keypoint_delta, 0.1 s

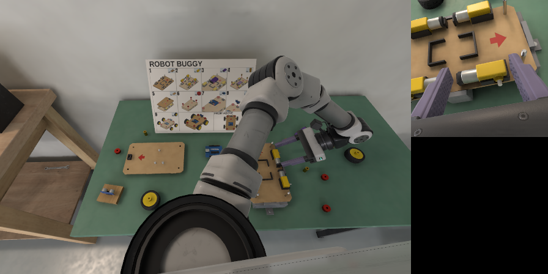R 279 558 324, -82 58 -3, -4 0 100, 69. Base. Head -7 54. Camera 634, 0 81 58, 100 0 0

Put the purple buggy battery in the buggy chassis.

R509470503503505500501502500
